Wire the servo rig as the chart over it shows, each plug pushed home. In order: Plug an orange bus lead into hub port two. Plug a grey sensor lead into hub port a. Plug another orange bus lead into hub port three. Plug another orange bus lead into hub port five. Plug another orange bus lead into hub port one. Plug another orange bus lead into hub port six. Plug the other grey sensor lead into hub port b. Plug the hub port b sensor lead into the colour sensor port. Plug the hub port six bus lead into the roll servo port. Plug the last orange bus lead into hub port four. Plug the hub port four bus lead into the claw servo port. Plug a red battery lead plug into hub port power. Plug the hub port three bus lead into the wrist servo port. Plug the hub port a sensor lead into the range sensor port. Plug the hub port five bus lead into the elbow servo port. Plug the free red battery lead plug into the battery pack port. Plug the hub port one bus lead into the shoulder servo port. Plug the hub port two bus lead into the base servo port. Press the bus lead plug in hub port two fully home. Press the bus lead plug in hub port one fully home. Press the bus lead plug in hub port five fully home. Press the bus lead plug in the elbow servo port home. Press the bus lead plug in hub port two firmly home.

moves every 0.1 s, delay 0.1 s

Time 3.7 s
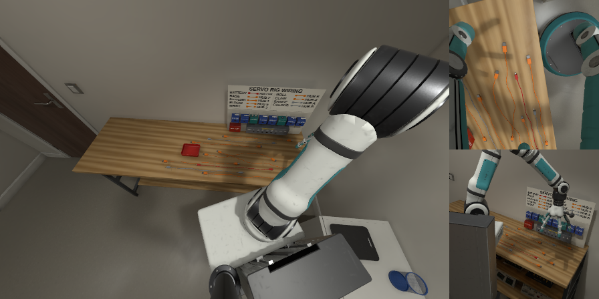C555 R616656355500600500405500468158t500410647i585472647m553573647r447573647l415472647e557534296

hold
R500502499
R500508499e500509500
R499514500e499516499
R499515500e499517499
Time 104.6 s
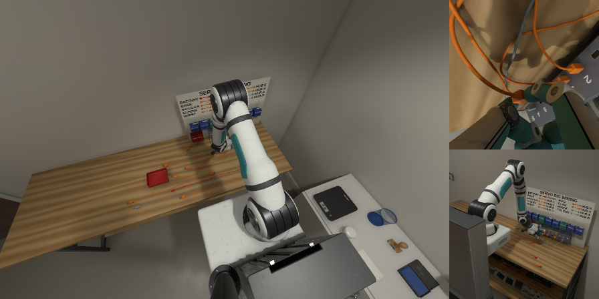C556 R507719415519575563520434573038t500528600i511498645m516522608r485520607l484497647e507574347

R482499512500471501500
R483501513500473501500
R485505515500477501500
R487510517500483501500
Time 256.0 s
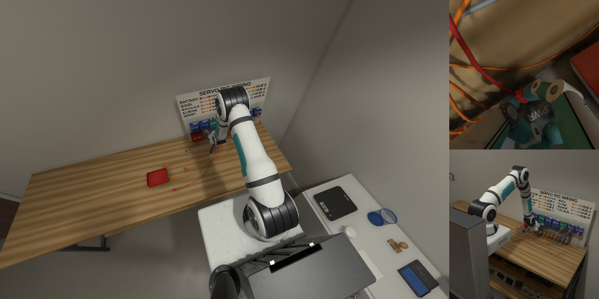C556 R482724430479576562475435571038t500528600i511496645m516522608r485520607l487496645e510583352

hold
hold
hold
R500498502
R500498503
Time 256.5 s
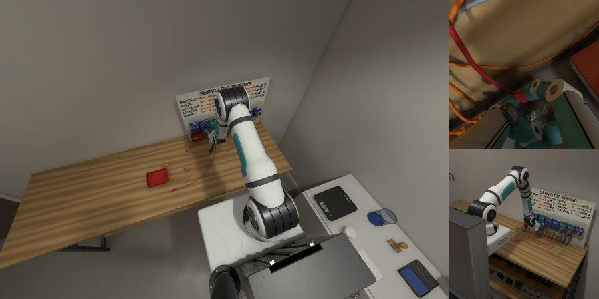C556 R482724430479576562475435572038t500528600i511496645m516522608r485520607l487495645e510584353

R500498504
R499498505
R499498505
R499498506
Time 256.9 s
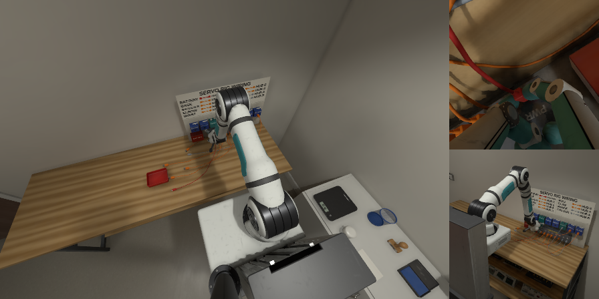C555 R482724432479576562475435572038t500528600i511495645m516521608r485520607l487495646e510584353

R498497507
R498497508
R498496508
R498496508l504503497
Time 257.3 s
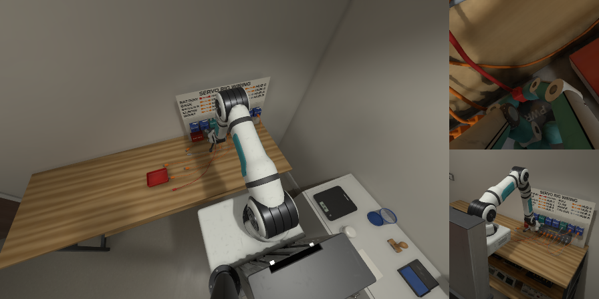C555 R481724432478575562475434571037t500528600i511496645m516520608r484520607l488494645e509585353

Ri494501497l503504498
hold
hold
Ri506498500m500501500r500501500l494498500
Rm500501500r500501500
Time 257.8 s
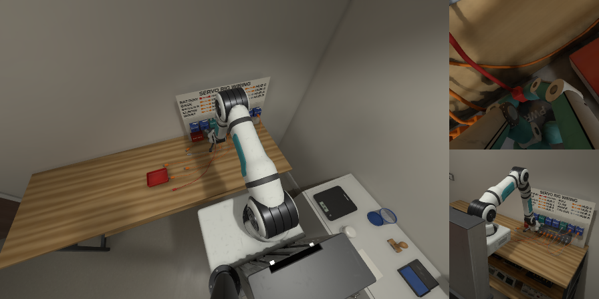C555 R481724433479575562475434571036t500528600i512496645m516520607r484519607l488493645e509585354

Ri506498500m500501500r500501500
Ri506498500m500501500r500501501l493500500
Ri502499500m500501501l493502500
Rl491503501
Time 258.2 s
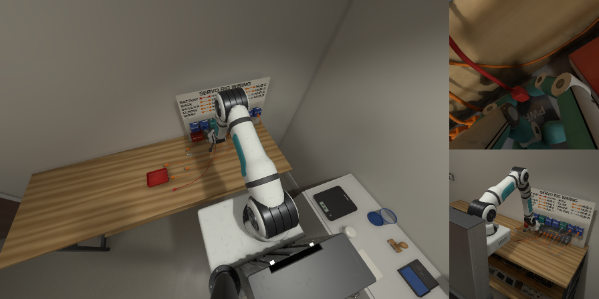C555 R481724433479575563475434571035t500528600i519493645m516519607r484518605l487491642e509585353

Ri498501500l487503504
Rl486504505
Rl486506505
Rl488506505
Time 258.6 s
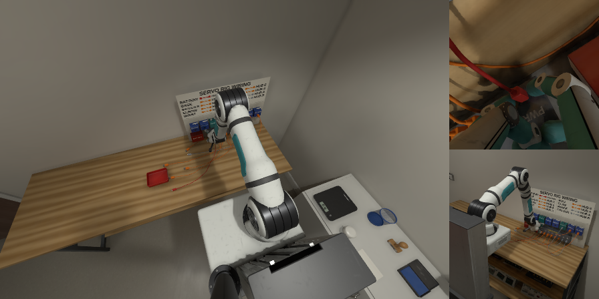C555 R481724433479575562475434571035t500528600i518494645m516518607r484518606l485491642e509585353

Rl489507504
Rl490507504
Rl491507504
R501496505
R501497503
R503498499l490506504
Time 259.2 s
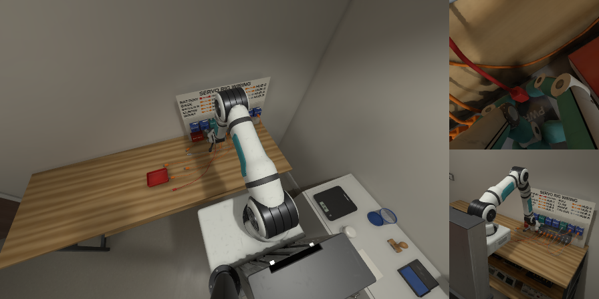C555 R481724433479576562475435572035t500528600i517494645m516519607r484518606l484492644e509585353

R504499495l489506504
R506500492l488504504
R506501490l489500503
R505500492l493494502
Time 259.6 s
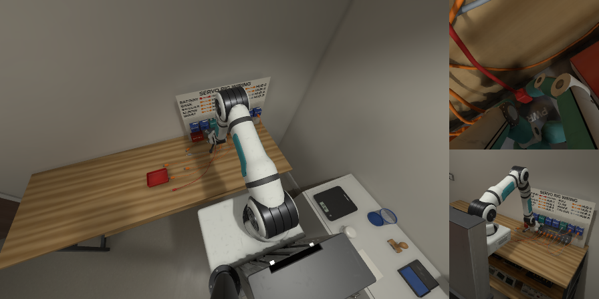C556 R483725430479576562475435571036t500528600i517494645m516520608r484519607l478497646e510584353

R504500494l499489500
R503500496l505491498
Ri500500501l506498499
Rl505503500
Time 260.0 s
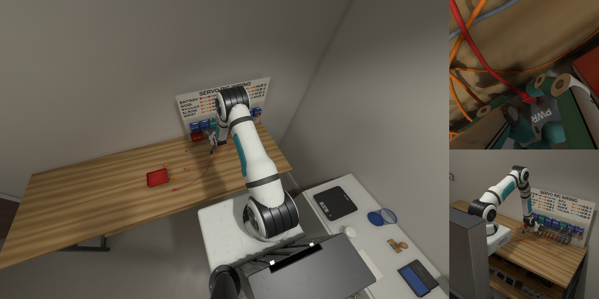C556 R483725428479576562475435571036t500528600i517494645m516520608r484519607l479489646e510583352

Rl503505501
hold
hold
Ri498501501
Ri494502500l506503500
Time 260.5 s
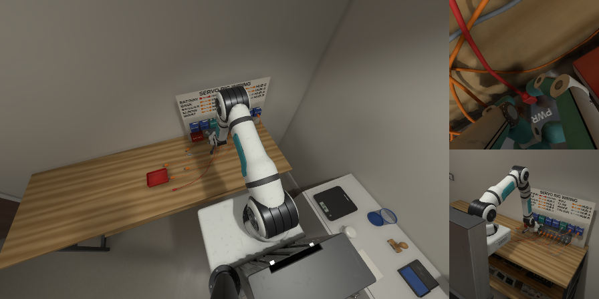C556 R483725428479576562475435571036t500528600i517494646m516520608r484519607l482493647e510583352

hold
Ri494502500l506502500
Ri494502499l506502499
Rl506502499
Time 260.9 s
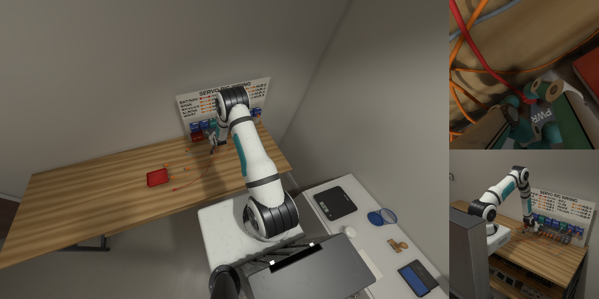C556 R483725428479576562475435571036t500528600i512496647m516520608r484519607l487496647e510583352

Ri494502499l504501500
Ri495503499l504501500
R501499500i495503499l506502499
Ri494504498l507503498
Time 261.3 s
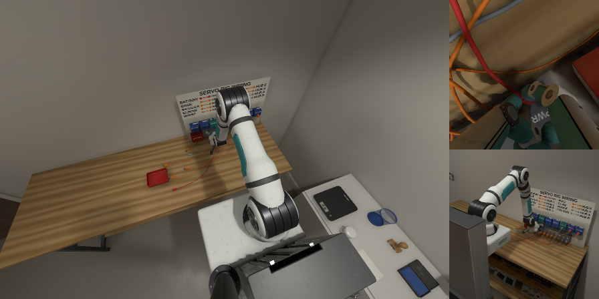C556 R483725428479576562475435571036t500528600i509497647m516520608r484519607l490497648e510583352

Ri493504497l508503496
Ri492504495l508503495
Ri494503496l505502497
hold
R500499503
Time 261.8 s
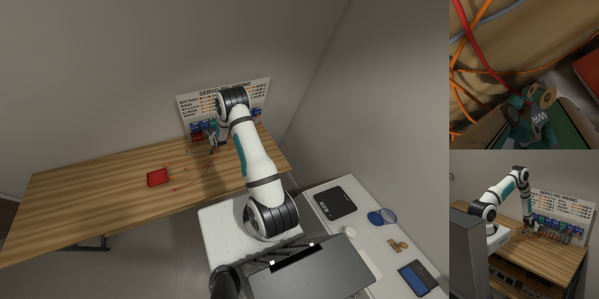C556 R483725428479576562475435572036t500528600i508498648m516520608r484519607l491498648e510583353

R499498504
R498498506501501501500
R497498509
R497497511i499502498l501502498
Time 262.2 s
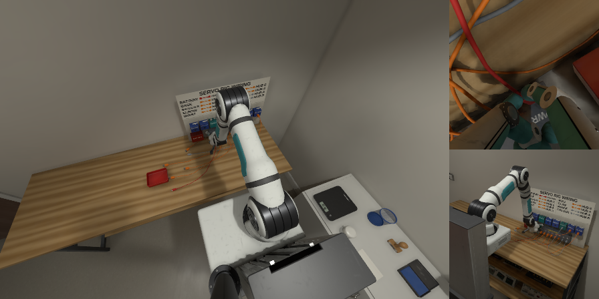C555 R483725428479576562475435572036t500528600i508496648m516520608r484519607l492496648e510584353

R497497513i500504498l499504499
R497498513i500508498l498509498
R497498512i497511496l501511497
Ri494512496l505512496
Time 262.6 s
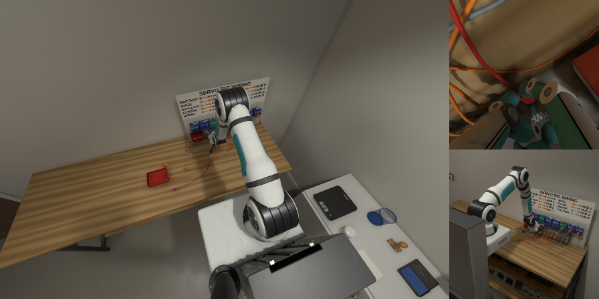C555 R482725430479576561476435572036t500528600i509492647m516520608r484519607l491491648e509584354

R497497511l507512495
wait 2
R498497510
R499497509
R500497508
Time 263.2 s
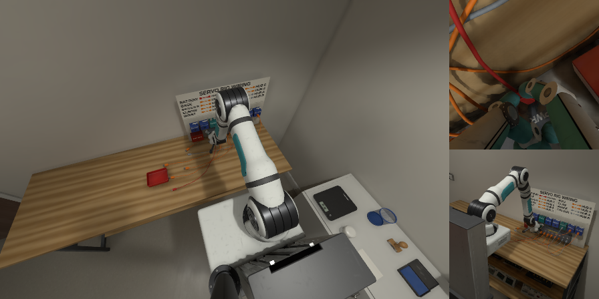C555 R483725430479577561476436573036t500528600i509492647m516520608r484519607l490492647e509584354

R500497506
hold
R497498507
R496498508
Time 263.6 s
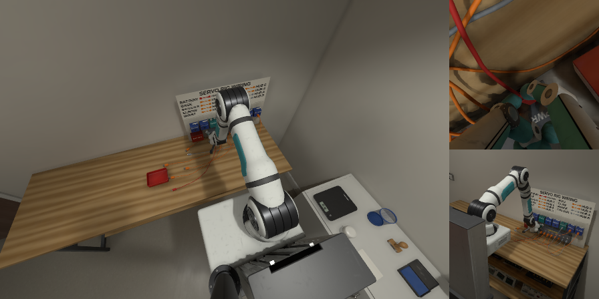C555 R483725429479576561476435572036t500528600i509495647m516520608r484519607l491495647e510584353

R495497510
R495497512
R496497514
R496497515
